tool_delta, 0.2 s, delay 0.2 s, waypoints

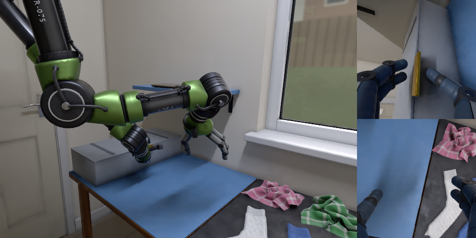R 93 266 687, 29 90 33, 90 -14 -41, 109, tips 0 -64 145, 12 63 147, -12 63 146. L -141 356 976, 1 18 98, 20 96 -18, 30, tips 0 24 145, 12 -22 147, -12 -23 147. Base. Camera 467, 0 22 98, 100 -1 0

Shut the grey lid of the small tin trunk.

R500499500500500500501t500499500i500501500m500500500 L496503482500500500506t500504500i500495500m500495500 B500500500
